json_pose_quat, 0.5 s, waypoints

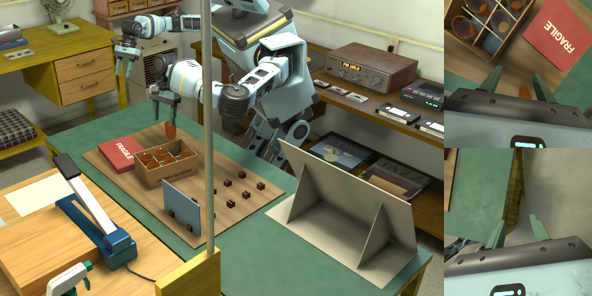R 532 -325 130, 37 33 -87, 66 -75 0, 50. L 493 202 149, 14 10 -98, 58 -82 0, 65. Base. Camera 874 1667 966, -33 -78 -53, -92 39 0
{"right": {"position": [0.532, -0.325, 0.130], "rotation": [0.091, -0.904, -0.340, -0.241], "gripper": 0.050}, "left": {"position": [0.493, 0.202, 0.149], "rotation": [0.027, -0.949, -0.301, -0.084], "gripper": 0.065}, "base": [0.000, 0.000, 0.000]}

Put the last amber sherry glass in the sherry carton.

{"right": {"position": [0.532, -0.325, 0.131]}, "left": {"position": [0.449, 0.116, 0.135], "rotation": [0.016, -0.973, -0.217, -0.083]}}
